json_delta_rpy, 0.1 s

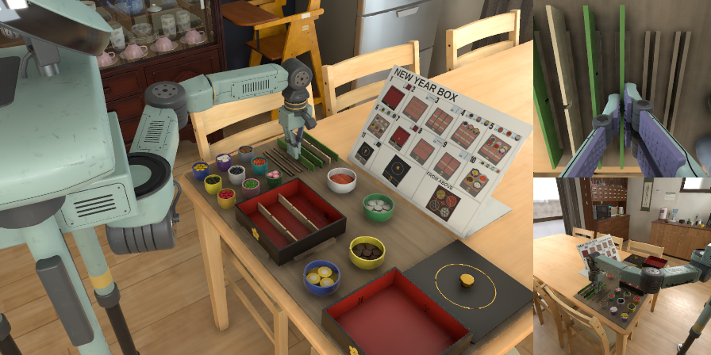R 691 409 745, 0 0 -100, -97 -23 0, 3. Base. Camera 241 -670 1523, 25 76 -60, 94 -34 -3

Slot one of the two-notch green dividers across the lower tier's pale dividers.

{"arm": {"position": {"x": 0.0, "y": -0.1, "z": 12.2}, "grip": 0.00}}
